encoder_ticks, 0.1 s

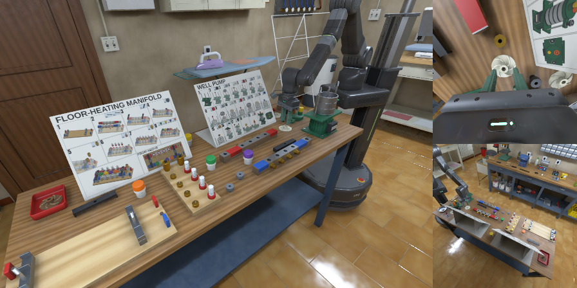R joints -28 58 75 0 47 20, 592 209 828, 0 0 -100, 14 -99 0, 35. Torso joints 486. Base. Camera 1131 1086 1297, -16 -84 -52, -98 21 -4
1730,2709,2902,2048,2581,2278,35,486,0,0,2048

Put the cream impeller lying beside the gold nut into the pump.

1726,2728,2907,2047,2554,2282,35,486,0,0,2048
